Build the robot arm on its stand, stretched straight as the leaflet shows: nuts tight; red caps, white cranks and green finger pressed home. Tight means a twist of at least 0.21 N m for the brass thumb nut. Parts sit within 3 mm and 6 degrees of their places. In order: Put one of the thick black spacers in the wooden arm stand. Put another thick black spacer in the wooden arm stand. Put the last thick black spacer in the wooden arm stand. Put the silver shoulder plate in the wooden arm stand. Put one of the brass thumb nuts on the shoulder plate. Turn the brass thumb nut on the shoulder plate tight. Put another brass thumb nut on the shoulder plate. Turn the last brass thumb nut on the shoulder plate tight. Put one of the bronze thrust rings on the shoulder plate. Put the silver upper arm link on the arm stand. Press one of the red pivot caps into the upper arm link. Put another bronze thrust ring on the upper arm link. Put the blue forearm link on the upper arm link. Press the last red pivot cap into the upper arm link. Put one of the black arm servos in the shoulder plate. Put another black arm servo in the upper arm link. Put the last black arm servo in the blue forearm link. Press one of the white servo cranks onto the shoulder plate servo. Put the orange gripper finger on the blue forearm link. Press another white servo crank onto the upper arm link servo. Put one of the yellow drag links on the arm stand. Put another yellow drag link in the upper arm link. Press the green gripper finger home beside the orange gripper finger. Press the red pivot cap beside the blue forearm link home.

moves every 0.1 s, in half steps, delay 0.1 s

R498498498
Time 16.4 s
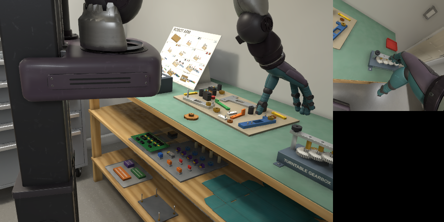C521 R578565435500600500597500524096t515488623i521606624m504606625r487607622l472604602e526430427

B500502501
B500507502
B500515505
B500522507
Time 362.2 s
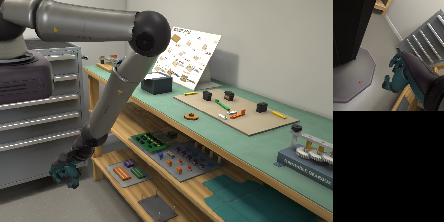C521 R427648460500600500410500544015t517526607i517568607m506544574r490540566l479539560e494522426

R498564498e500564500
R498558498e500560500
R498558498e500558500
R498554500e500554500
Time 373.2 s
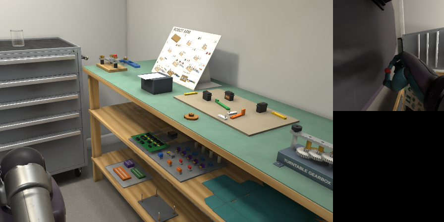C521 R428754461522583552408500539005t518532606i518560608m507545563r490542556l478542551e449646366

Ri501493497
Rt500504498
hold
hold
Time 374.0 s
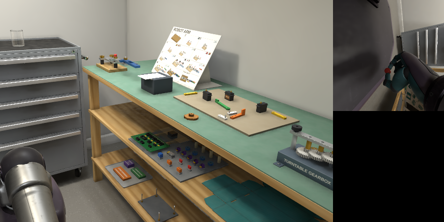C521 R431751463522584549410499544005t517532607i518559608m507545563r490543556l478542551e452643367

R558462544489526513500
R562458547489526513500
R564448551489528513500
R564436551489528513500
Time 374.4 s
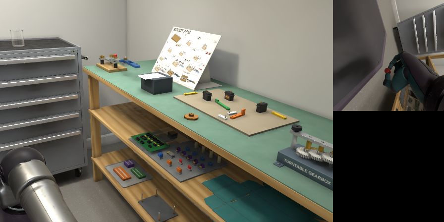C521 R440744470522589540418495557005t517532607i518559608m507545563r490543556l478542551e463638374

R563422553491526513500
R561412553491526511500
R557400554491526511500
R554392552489526511500
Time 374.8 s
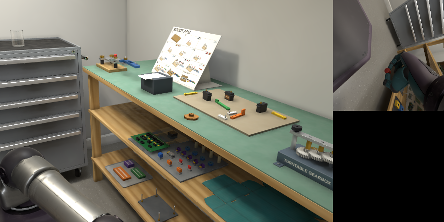C521 R451732478521593531428493569005t517532607i518559608m507545563r490543556l478542551e475625383

R552384550489526513500
R548380551491526513500
R546378549491528513500
R542378547491528513500
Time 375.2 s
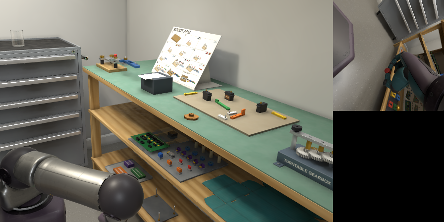C521 R459714486518596523439493579005t517532607i518559608m507545563r490543556l478542551e482605393

R539380544489526513500
R537384542489526513500
R535390540491526511500
R533396538491526511500
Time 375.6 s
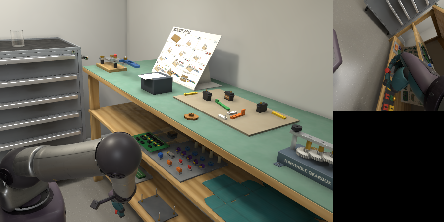C521 R466694493514598514453494588005t517532607i518559608m507545563r490543556l478542551e480584401

R530404535491526513500e457398543
R530410531489526513500e453406546
R528418529489526513500
R523424527489526513500
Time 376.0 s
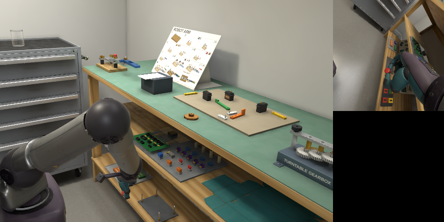C521 R471679498508599507467496594005t517532607i518559608m507545563r490543556l478542551e473566408

R523430525491528513500
R521438522491526511500
R516456516493518509500
R507474509496510504500
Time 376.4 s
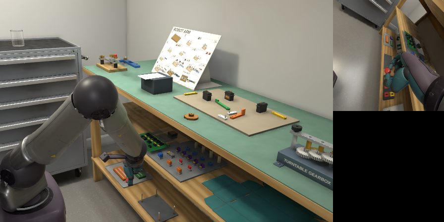C521 R474668502502600501481499598005t517532607i518559608m507545563r490543556l478542551e465555414

hold
hold
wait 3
R500494498e500494502
R500486498e500486502
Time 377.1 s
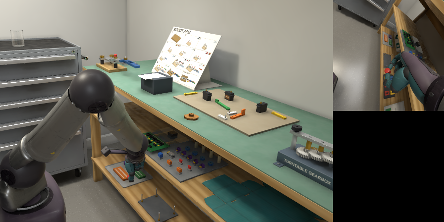C521 R475666502500600500484500599005t517532607i518559608m507545563r490543556l478542551e463552417

R500476498e500476502
R498468500e500470502
R498460500e500462500
R498452500e500454500
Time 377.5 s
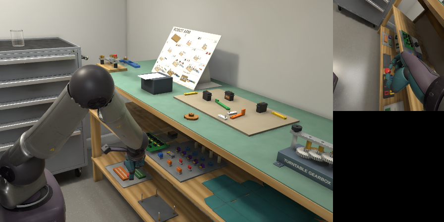C521 R475663502500600500484500599005t517532607i518559608m507545563r490543556l478542551e463549417

R498444498e498446500
R500438498e496440498
R498432498e494438499
R500432500e494438499
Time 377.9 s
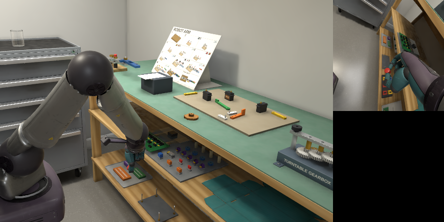C521 R475655502501600500484500599005t517532607i518559608m507545563r490543556l478542551e462541417

R498436500e496440500
R500442498e500444500
R498444498e502444500
R500442498e500442500
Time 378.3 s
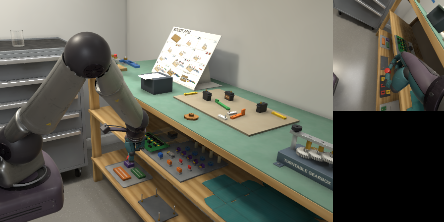C521 R475644503501600500484500599005t517532607i518559608m507545563r490543556l478542551e461531416

R498444498e502444502
R498442500e500444502
R498444500e502446500
R500442500e500444500
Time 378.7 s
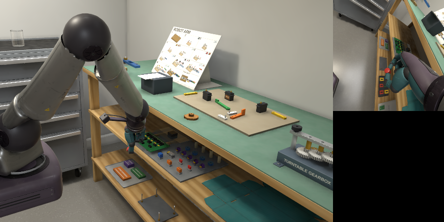C521 R475635502500600500484500599005t517532607i518559608m507545563r490543556l478542551e462522416

R500444498e500444500
R500442498e498442500
R498442498e500444500
R498444498e502444500
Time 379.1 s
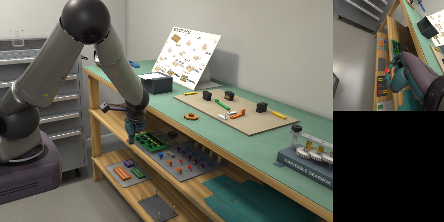C521 R475626502500600500484500599005t517532607i518559608m507545563r490543556l478542551e461512417

R498442498e500444500
R498442498e500444500
R498442500e500444500
R498442500e500444500
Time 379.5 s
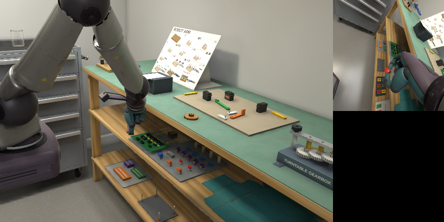C521 R475617502501600500484500599005t517532607i518559608m507545563r490543556l478542551e461503416

R500442500e500444500
R500444498e500444500
R500442498e500444500
R498444498e502444500
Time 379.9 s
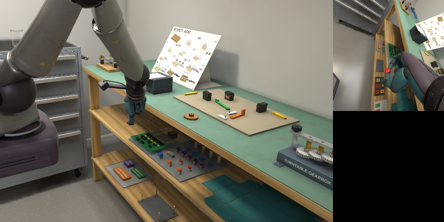C521 R475607503501600500484500599005t517532607i518559608m507545563r490543556l478542551e461494416

R498442498e500444500
R498444498e502446502
R498442498e498442500
R498444498e500444500
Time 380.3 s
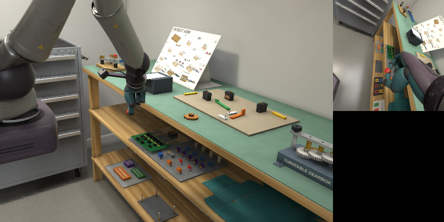C521 R475598502501600500484500599005t517532607i518559608m507545563r490543556l478542551e461485416

R498444498e500446500
R498446498e502446500
R498444500e502446500
R498442500e500444500
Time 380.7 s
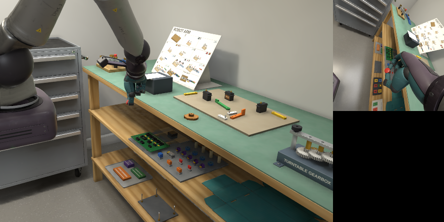C521 R475589502501600500484500599005t517532607i518559608m507545563r490543556l478542551e461476416

R500442500e500444500
R500442498t499503498i502493496e500444500
R500442498e500444500
R498444498e500444500
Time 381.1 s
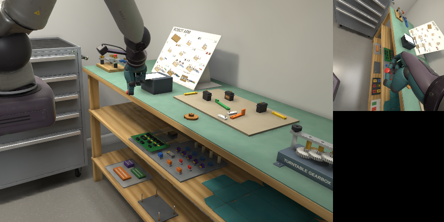C521 R475580503501600500484500599005t517532607i518559608m507545563r490543556l478542551e462467416

R498446498e500446500
R498450498e502448502
R498456498e508452501
R498462498e510460503
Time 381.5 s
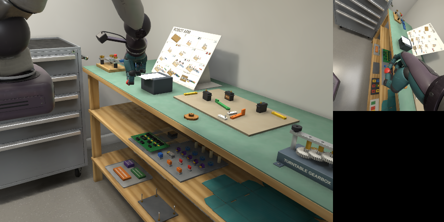C521 R475572502501600500484500599005t517532606i519559608m507545563r490543556l478542551e462458417

R498472498e506470501
R498480498e502480502
Re500490500
hold
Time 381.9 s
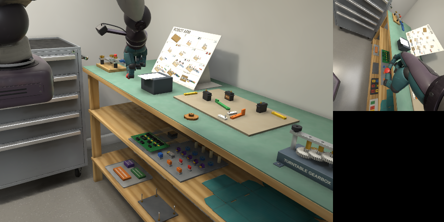C521 R475567502500600500484500599005t517532606i519559608m507545563r490543556l478542551e463453417

hold
hold
B501501500
B506504500
B515510500
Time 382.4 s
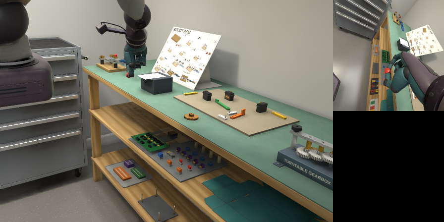C521 R475566502500600500484500599005t517532606i519559608m507545563r490543556l478542551e463452417

B524516500
B533522500
B540527500
B546531500
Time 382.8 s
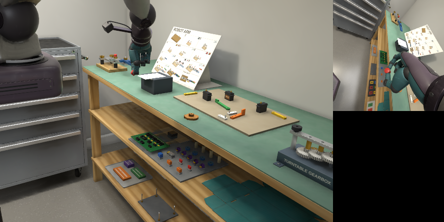C521 R479566512501600500484500599005t517532606i519559608m507545563r490543556l478542551e467452427

B551534500
B554537499
B555538499
B555537500
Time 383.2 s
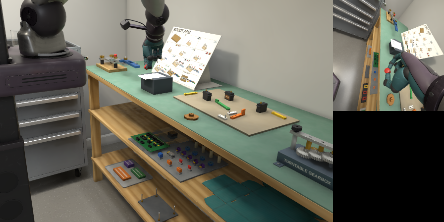C521 R490566537501600500484500599005t517532606i519559608m507545563r490543556l478542551e477452451

Rt501503499 B553536500
B549534500
B544530500
B538525500
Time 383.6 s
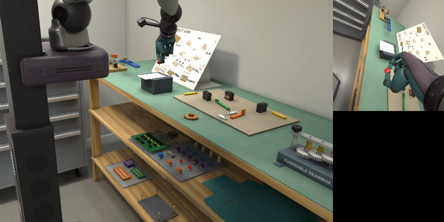C521 R501566563500600500484500599005t518532607i519559608m507545563r490543556l478542551e488452477

B531521500
B523515500
B513509500
hold
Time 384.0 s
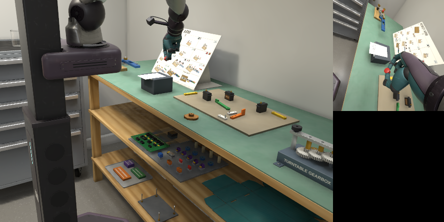C521 R507566578501600500484500599005t518532607i519559608m507545563r490543556l478542551e494452492

hold
hold
hold
hold
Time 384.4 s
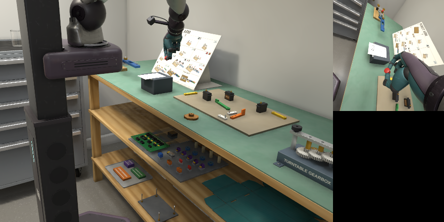C521 R507566579501600500484500599005t518532607i519559608m507545563r490543556l478542551e495452493

hold
hold
R519504508501508508500
R540510517504516516500
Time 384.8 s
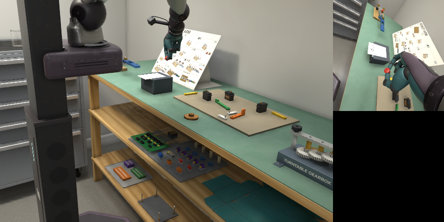C521 R507566579500600500484500599005t518532607i519559608m507545563r490543556l478542551e495452493

R562516527505524522500
R572518532505526524500
R581520537505526524500
R590522542505526524500
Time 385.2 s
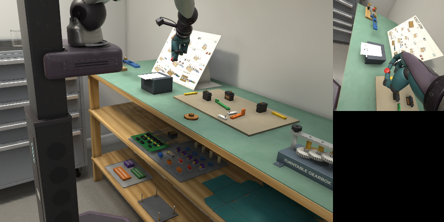C521 R515568583490600502495497600005t518532607i519559608m507545563r490543556l478542551e501457495

R600526547505528522500
R609528552505528522500
R615534555505528524500
R617540555505526524500
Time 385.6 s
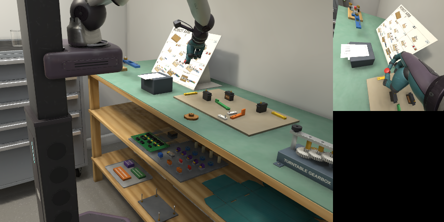C521 R531572591478597507511495599005t518532607i519559608m507545563r490543556l478542551e510467500

R613550553505526524500
R605560550505526524500
R588572544505528522500
R569580536505528522500t500504497
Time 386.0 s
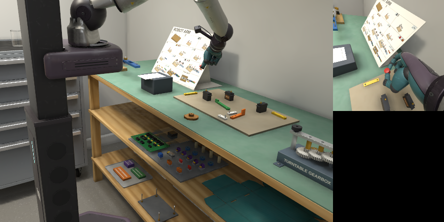C521 R549580600466593514526495597005t518532607i519559608m507545563r490543556l478542551e520482509

R545584525505528522500
R528586517507528521500
R517582510507528523500
R511576507505526522500
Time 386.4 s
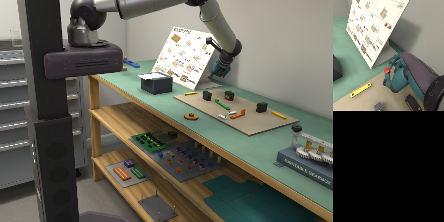C521 R558593605457587522541497591005t518532607i519559608m507545563r490543556l478542551e525498515

R506564503504518516500
R502554502
R500540500
R498530500500502500500
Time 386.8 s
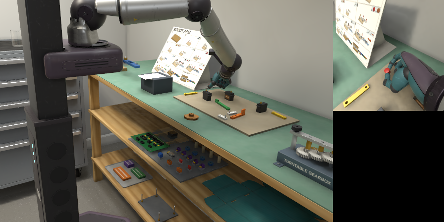C521 R560604607451582529551500586005t518532607i519559608m507545563r490543556l478542551e527509515

R498520498
R498514498
hold
hold
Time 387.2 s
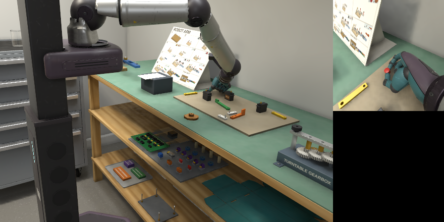C521 R560608607451582530552500586005t518532607i519559608m507545563r490543556l478542551e527512516

hold
hold
Rt500502499i500497498
Rt499500500i500499500
Rt500498500i500502500
